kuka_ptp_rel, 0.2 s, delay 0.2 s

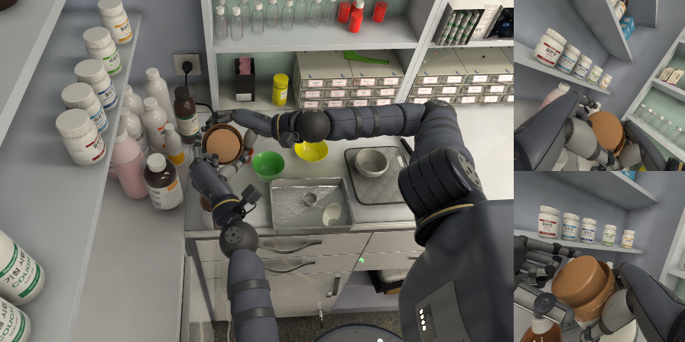R joints 129 127 -131 133 20 -39 80, 442 -480 194, 68 11 -73, 63 -60 49, 93, tips 14 -10 123, 20 101 126, 4 96 126, -13 96 122, -28 98 105. L joints 63 -18 -81 67 -14 -10 142, 440 -422 250, -29 -94 -19, -89 34 -30, 67, tips 15 9 124, 15 -102 125, 6 -43 74, -10 -40 66, -22 -39 60. Torso joints 712. Camera 403 120 884, -5 -60 -80, -100 6 1

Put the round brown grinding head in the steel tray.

R: PTP_REL {A1 -0.10, A2 0.08, A3 0.11, A4 -0.02, A5 0.08, A6 0.12, A7 -0.06}
R: GRIP(78.4)
L: PTP_REL {A1 0.01, A2 -0.06, A3 -0.03, A4 -0.02, A5 0.00, A6 -0.05, A7 -0.02}
L: GRIP(67.0)
